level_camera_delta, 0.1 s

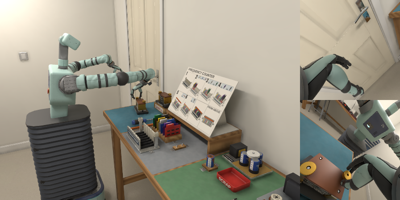R -113 562 1659, -1 100 1, -100 -1 -10, 30, tips 12 18 105, 18 61 105, 3 60 105. L -316 511 2158, 0 100 0, -91 0 -41, 66, tips 13 0 104, 18 -78 105, 3 -79 106. Base. Camera 658, -1 33 94, 100 2 0

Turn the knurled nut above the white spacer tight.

R500499500499444499499t500500500i500500500m500500500 Lt500500500i500501500m500500500 B500500500
